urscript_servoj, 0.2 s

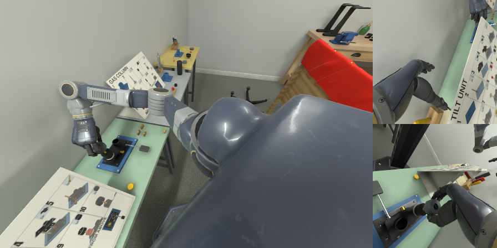R joints 19 78 -70 48 105 -103 -109, 534 -88 150, 9 10 -99, -76 65 0, 39, tips 15 20 124, 24 73 125, 6 74 125, -10 42 56, -22 41 51. L joints 83 79 -44 110 92 -99 3, 387 345 324, 0 0 -100, -94 35 0, 96, tips 15 12 123, 21 -106 124, 4 -106 125, -13 -107 122, -28 -104 102. Torso joints 568. Base. Head -57 50. Camera 75 -64 625, 34 -54 -77, -84 -54 0
servoj([0.3242, 1.3576, -1.2195, 0.8431, 1.8321, -1.7942, -1.9087]) # right
rq_move(152) # right
set_thumb([0.015, 0.020, 0.124]) # right
set_index([0.024, 0.073, 0.125]) # right
set_middle([0.006, 0.074, 0.125]) # right
set_ring([-0.010, 0.042, 0.056]) # right
set_little([-0.022, 0.041, 0.051]) # right
servoj([1.4510, 1.3756, -0.7753, 1.9208, 1.6097, -1.7350, 0.0478]) # left
rq_move(0) # left
set_thumb([0.015, 0.012, 0.123]) # left
set_index([0.021, -0.106, 0.124]) # left
set_middle([0.004, -0.106, 0.125]) # left
set_ring([-0.013, -0.107, 0.122]) # left
set_little([-0.028, -0.104, 0.102]) # left
set_torso([0.568])
set_base([0.000, 0.000, 0.0000])
set_head([-1.0034, 0.8764])

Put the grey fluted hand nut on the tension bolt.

servoj([0.3220, 1.3577, -1.2196, 0.8406, 1.8317, -1.7958, -1.9134]) # right
rq_move(192) # right
set_thumb([0.017, 0.050, 0.115]) # right
set_index([0.022, 0.058, 0.122]) # right
set_middle([0.005, 0.059, 0.121]) # right
set_ring([-0.010, 0.041, 0.057]) # right
set_little([-0.021, 0.040, 0.052]) # right
set_base([0.000, 0.000, -0.0001])
set_head([-1.0022, 0.8763])
